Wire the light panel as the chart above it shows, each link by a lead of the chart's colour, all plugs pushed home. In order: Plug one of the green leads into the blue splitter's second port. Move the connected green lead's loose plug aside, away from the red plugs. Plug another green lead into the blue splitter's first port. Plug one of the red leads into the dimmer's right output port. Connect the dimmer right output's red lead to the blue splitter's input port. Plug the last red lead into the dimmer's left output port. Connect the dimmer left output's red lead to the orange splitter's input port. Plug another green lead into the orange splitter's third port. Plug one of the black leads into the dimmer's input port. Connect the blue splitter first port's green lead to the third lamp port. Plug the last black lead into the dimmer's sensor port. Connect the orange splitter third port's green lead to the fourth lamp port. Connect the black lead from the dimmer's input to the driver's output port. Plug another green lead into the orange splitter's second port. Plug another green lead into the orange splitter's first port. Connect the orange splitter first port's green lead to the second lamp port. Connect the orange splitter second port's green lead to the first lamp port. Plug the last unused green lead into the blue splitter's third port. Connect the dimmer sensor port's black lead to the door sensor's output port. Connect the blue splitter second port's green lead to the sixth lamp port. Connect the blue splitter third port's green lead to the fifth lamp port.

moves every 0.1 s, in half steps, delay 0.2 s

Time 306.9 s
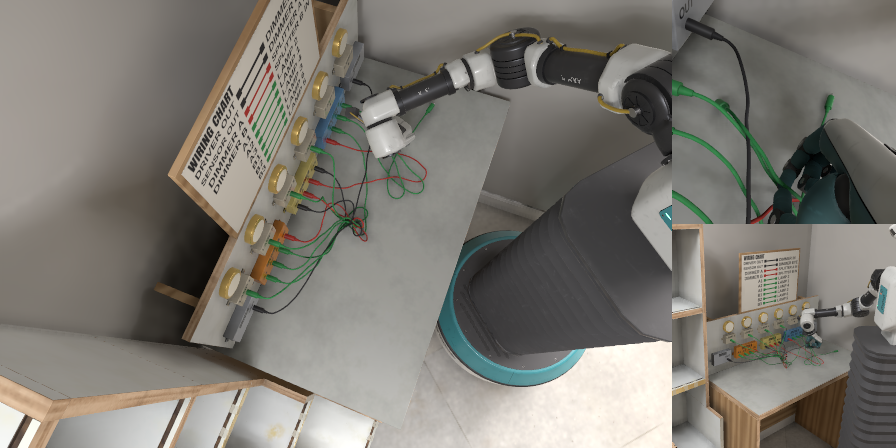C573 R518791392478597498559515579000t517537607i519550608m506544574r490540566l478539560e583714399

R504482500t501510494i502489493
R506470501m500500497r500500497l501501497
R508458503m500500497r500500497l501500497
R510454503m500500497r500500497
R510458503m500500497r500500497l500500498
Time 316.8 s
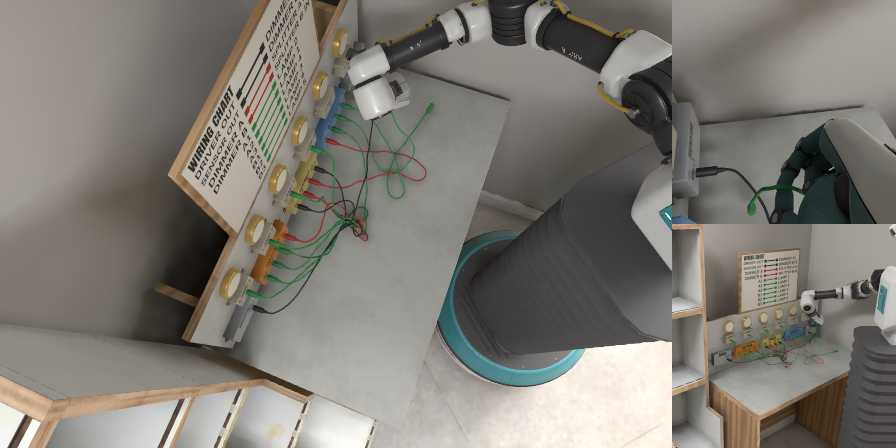C573 R513762413467591527581513557000t517539606i520547607m506545563r490543556l478542551e577692410

R513448509504508496500
R533468513506520495500
R554486519508530495500
R571500523507536493500
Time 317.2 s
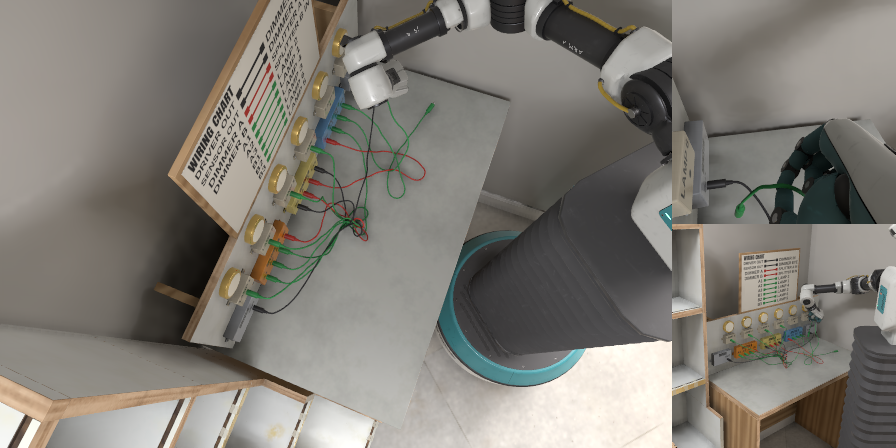C573 R515752415471591530583509555000t517539606i520547607m506545563r490543556l478542551e576684413

R573506527507536493500
R569514528505532493500
R563522526503530494500
R552528523501524494500
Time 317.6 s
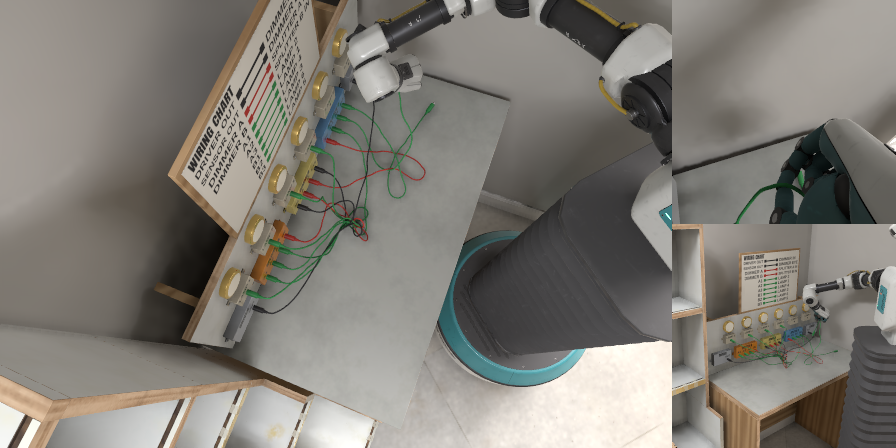C573 R526753420480590539593504537000t517539606i520547607m506545563r490543556l478542551e577677416

R542530518501522494500
R534528515501516494500
R525522510500512496500
R516510504500506498500
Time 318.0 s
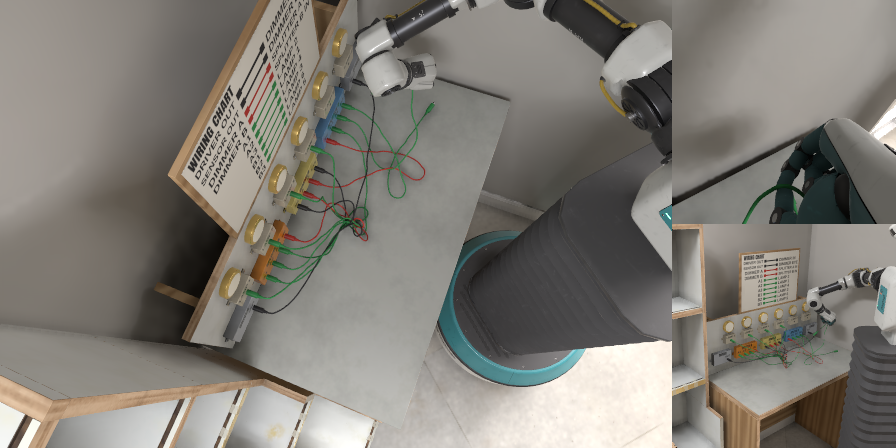C573 R536759424490590542597500522000t517539606i520547607m506545563r490543556l478542551e579679416

R508502499500504500500
hold
hold
hold
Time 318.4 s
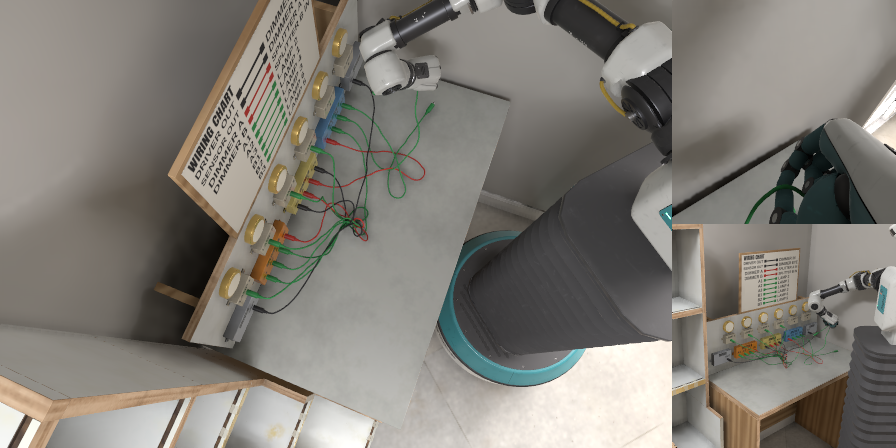C573 R538761425493590543598499518000t517539606i520547607m506545563r490543556l478542551e580680416

hold
hold
hold
hold
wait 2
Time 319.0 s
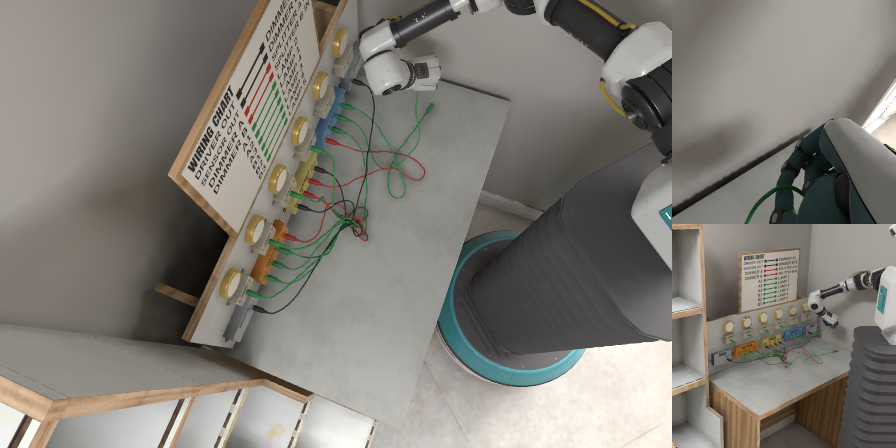C573 R538761425493590543598499518000t517539606i520547607m506545563r490543556l478542551e580680416

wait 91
R506494501502500498500
R512494503504502496500
R520492504505504493500
R524494502505504493500
R526496502503504494500
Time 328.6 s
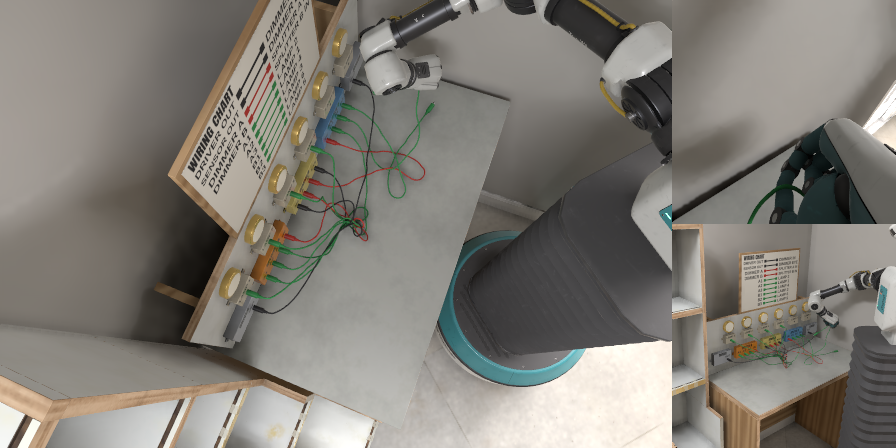C573 R540761426496590544598497517000t517539606i520547607m506545563r490543556l478542551e580680416

R524498500503504492500
R520498500503504492500
R516498498501504494500
R510498499
